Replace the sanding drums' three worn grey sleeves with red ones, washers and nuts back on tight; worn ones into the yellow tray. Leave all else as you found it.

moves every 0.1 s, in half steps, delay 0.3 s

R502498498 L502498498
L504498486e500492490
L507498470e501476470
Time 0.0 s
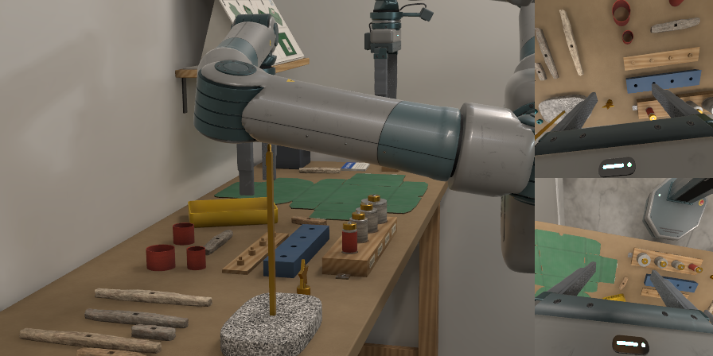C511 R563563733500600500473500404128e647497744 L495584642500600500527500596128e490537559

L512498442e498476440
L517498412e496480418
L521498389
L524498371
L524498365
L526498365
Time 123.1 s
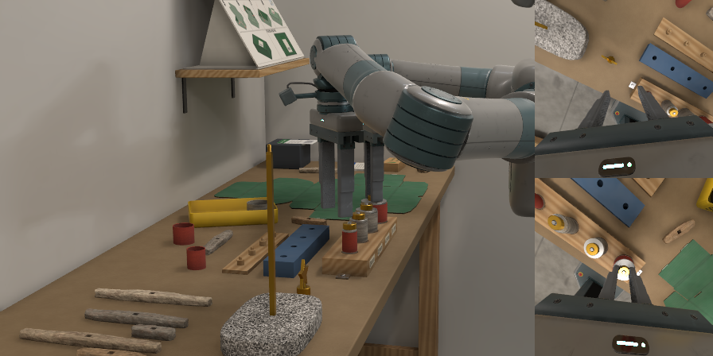C511 R554607712501600500488500599024e557547797 L529594630500600500466500594065e557546553

R502498502500652500500
R502498502500652500500e506466498
R502498502500650500500
R502498502502650500500
R502498502502652500500
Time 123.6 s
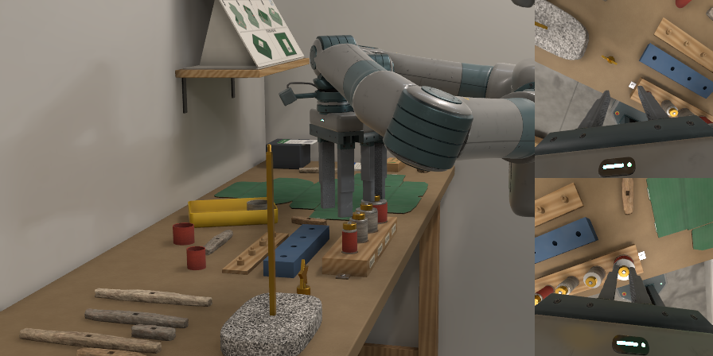C511 R554607712500600500582500557024e558541797 L529594630500600500466500594065e557546553

R502498502500652500500
R504498502500652500500e508462496
R504498502500652500500
R504498502500652500500
R504498502500652500500
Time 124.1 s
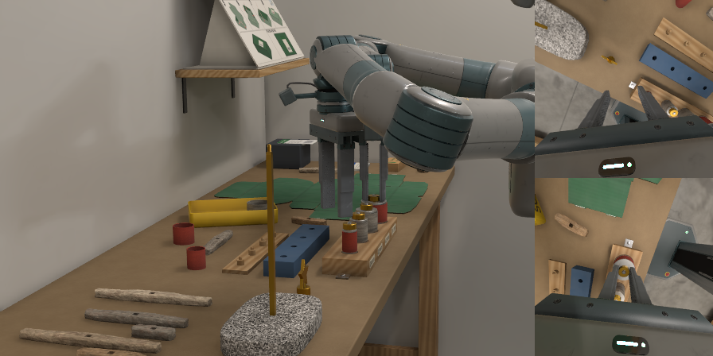C511 R554607712500600500593500462024e559535797 L529594630500600500466500594065e557546553

R504498502500650500500
R504498502500652500500
R504498502500652500500e510458490
R504498502500652500500
R504498502500652500500
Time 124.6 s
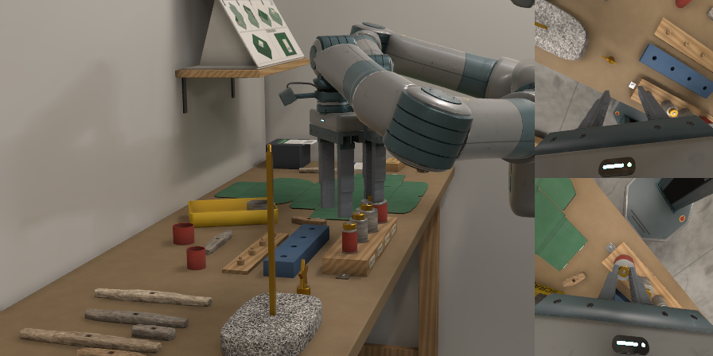C511 R554607712500600500529500404024e561529796 L529594630500600500466500594065e557546553

R504498502500652500500
R504498502500644500500
R504498502500608500500
hold
hold
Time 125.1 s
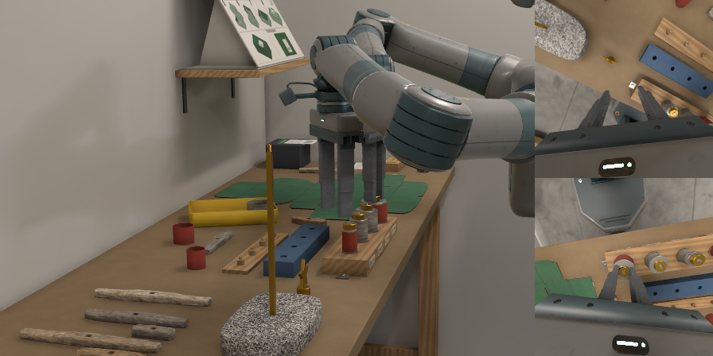C511 R554607712500600500429500430024e563520794 L529594630500600500466500594065e557546553

hold
hold
hold
R504498502500502500512
hold
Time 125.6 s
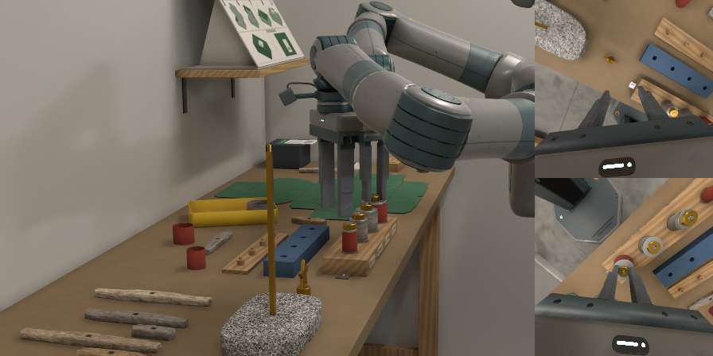C511 R554607712500600500408500460025e564518794 L529594630500600500466500594065e557546553

hold
hold
hold
hold
hold
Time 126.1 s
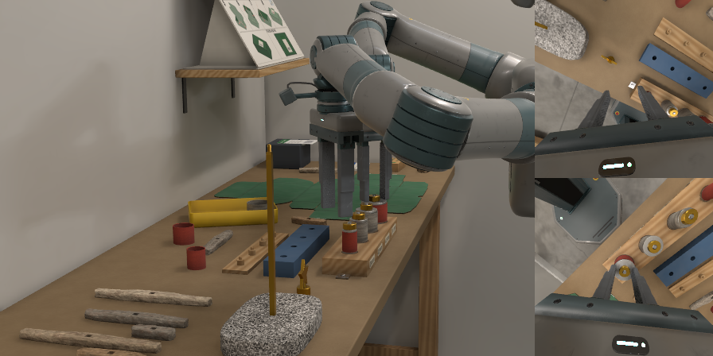C511 R554607712500600500408500461037e564517794 L529594630500600500466500594065e557546553

R502482500
R500466498
R497454482500498500500
R491452462500496500500
R484464436500492500500e484482438
R476478417500488500500e474492419
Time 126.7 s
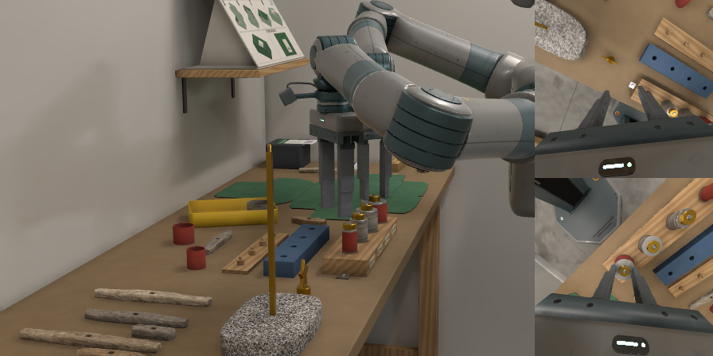C511 R554604712500600500408500461037e565516793 L529594630500600500466500594065e557546553

R477490413500488500500e473500413
R478498419500488500500
R486506440
R491512460498494500500
R497512480
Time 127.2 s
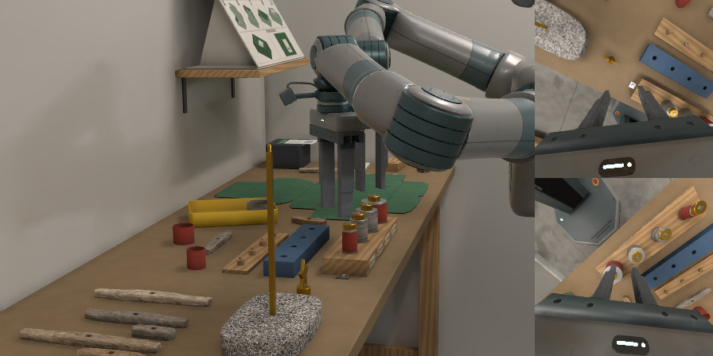C511 R550599699500600501410500456037e561514780 L529594630500600500466500594065e557546553

hold
hold
hold
hold
hold
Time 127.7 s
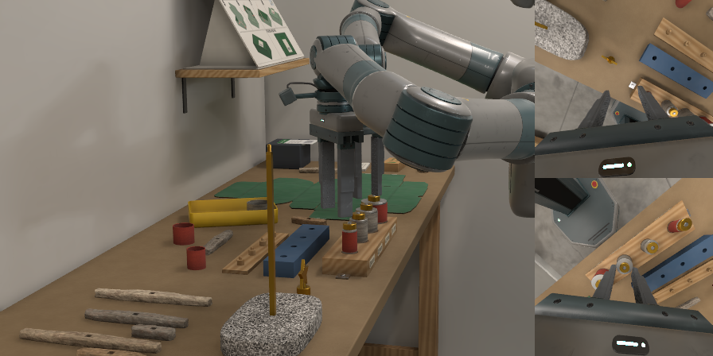C511 R548601693501600500412501453037e559515775 L529594630500600500466500594065e557546553

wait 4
R502512500
R502524500
R502534500
R502532500
R504524502
hold
hold
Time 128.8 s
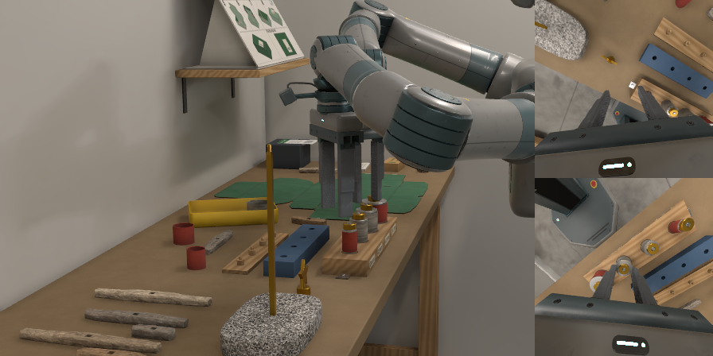C511 R548605692500600500412500453037e558518775 L529594630500600500466500594065e557547553

R502500500500500502463
hold
hold
hold
R502498502500496500500
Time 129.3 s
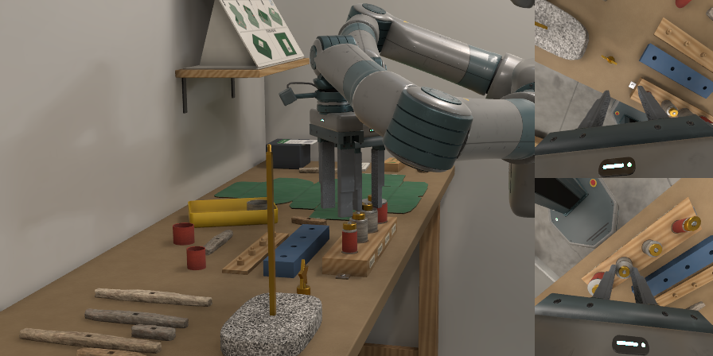C511 R548607692500600500412500453028e557519774 L529594630500600500466500594065e557546553

R502498502500480500500
R502498502500460500500
R502498502500438500500
R502498500500420500500
R502498500500394500500e490530506
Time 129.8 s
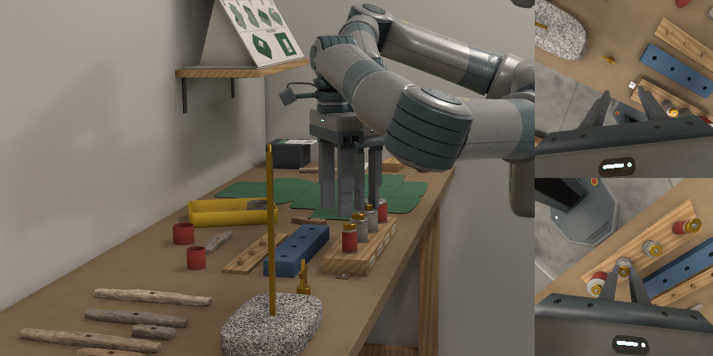C511 R548607692500600500414500449024e557519774 L529594630500600500466500594065e557547553

R502498500500370500500
R502498500500354500500
R502498500500346500500
R502498502500344500500
R502498502500342500500e490540508
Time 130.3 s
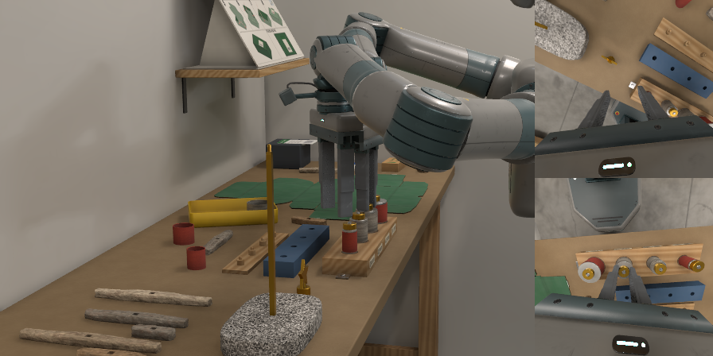C511 R548607692500600500460500408024e556524775 L529594630500600500466500594065e557546553

R502498502500342500500
R502498502500342500500
R502498502500342500500
R502498502500342500500
R502498500500342500500e492534500
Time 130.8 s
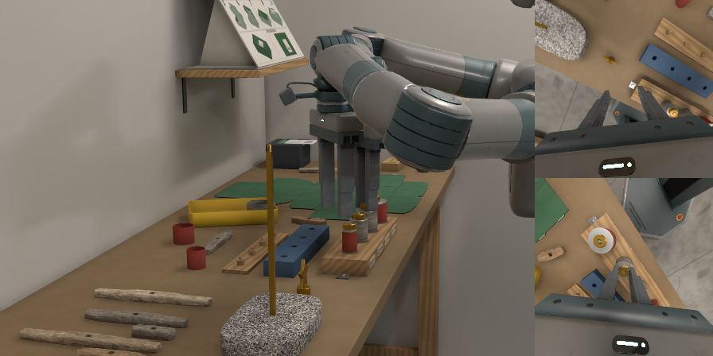C511 R548607692500600500565500424024e553533777 L529594630500600500466500594065e557546553

R502498500500342500500
R502498502500340500500
R502498502500340500500
R502498502500340500500
R502498502500342500500e496526498
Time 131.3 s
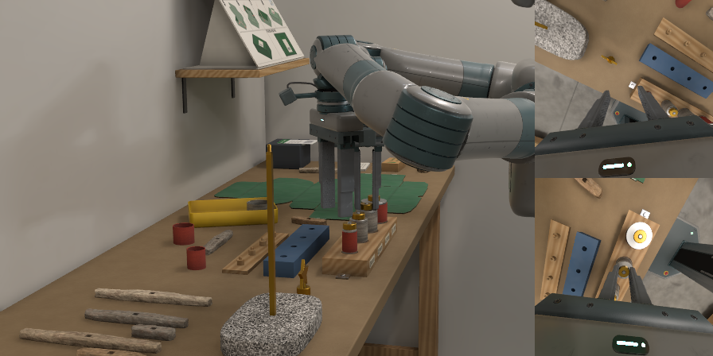C511 R548607692500600500598500517024e552540777 L529594630500600500466500594065e557546553

R502498502500342500500
R502498502500342502500
R502498502500342502500
R502498502500340502500
R502498502500340500500
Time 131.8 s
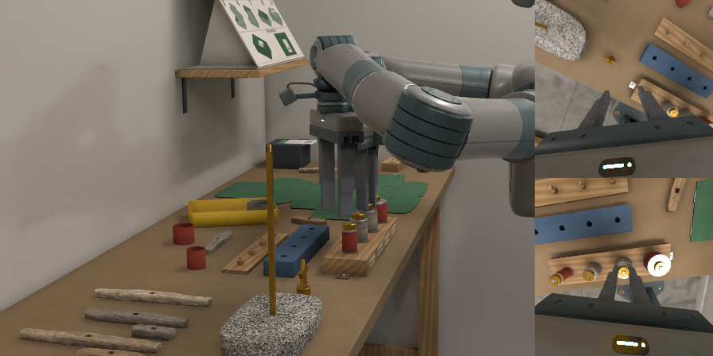C511 R548607692501600500545500590024e551544777 L529594630500600500466500594065e557546553

R502498500500342500500e496520492
R502498500500342500500
R502498500500348502500
R502498502500382502500
R502498502500422502511
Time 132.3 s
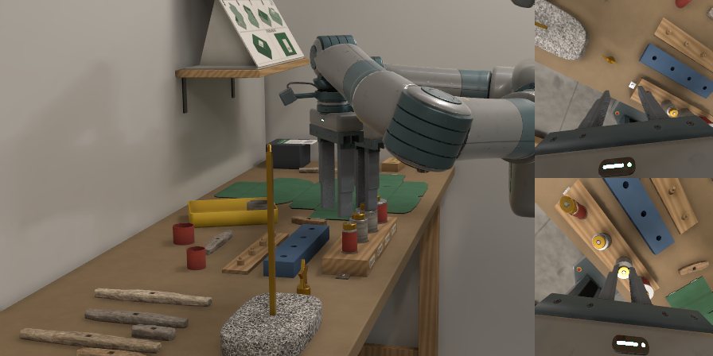C511 R548607692501600500437500578024e550549776 L529594630500600500466500594065e557546553

R502498502500460500500
R502498500500482500500
hold
R502498500500504500500
R504498502500544500500
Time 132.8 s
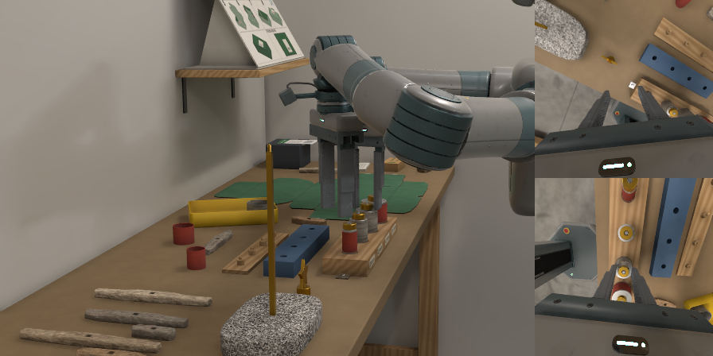C511 R548607692500600500406500534035e550551776 L529594630500600500466500594065e557546553

R504498502500588500500
R502498502500626500500e502482500
R502498502500644502500
R502498500500650502500
R502498502500652500500
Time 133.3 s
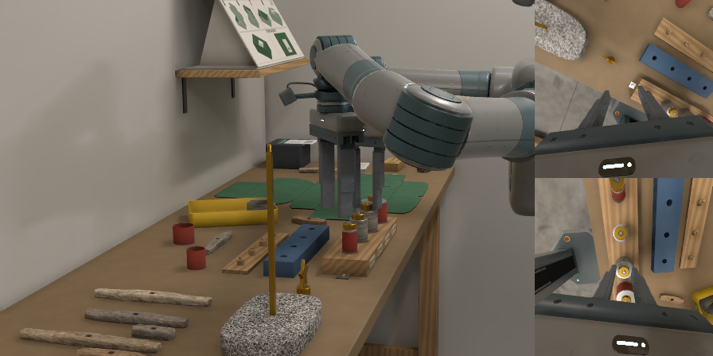C511 R548607692500600500422500563035e550550776 L529594630500600500466500594065e557546553

R502498500500654500500
R502498502500654500500e504474504
R504498502500654500500
R504498502500654500500
R502498500500654502500
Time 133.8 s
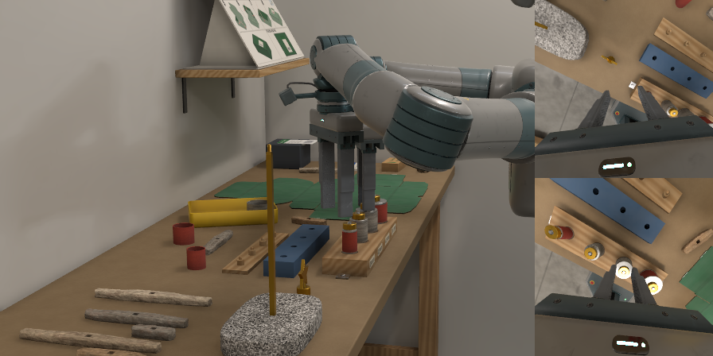C511 R548607692500600500500500600035e551547777 L529594630500600500466500594065e557546553

R502498500500656500500
R502498500500656500500
R502498502500654500500
R502498502500654500500e506468500
R502498502500654500500
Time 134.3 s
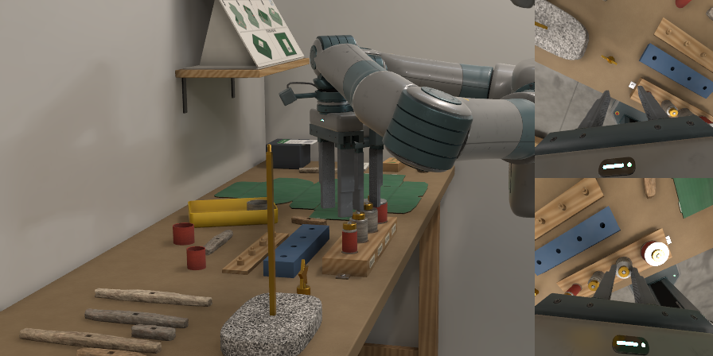C511 R548607692500600500585500553035e551542777 L529594630500600500466500594065e557547553

R502498502500654500500
R504498500500654500500
R502498500500654500500
R502498500500654502500
R502498502500654500500e508464496
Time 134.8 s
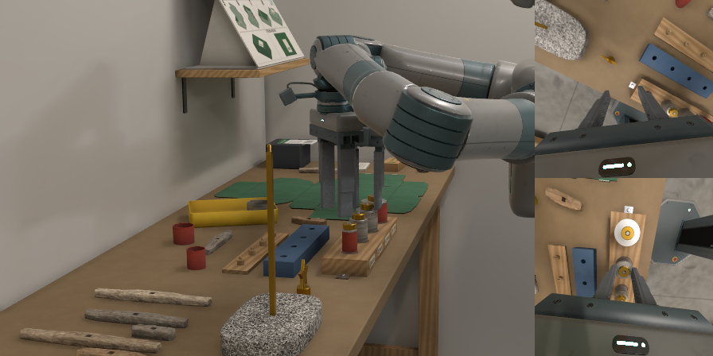C511 R548607692500600500585500448035e553535777 L529594630500600500466500594065e557547553

R504498502500654500500
R504498502500654500500
R502498500500656500500
R502498500500654500500e512458490
R502498500500654502500
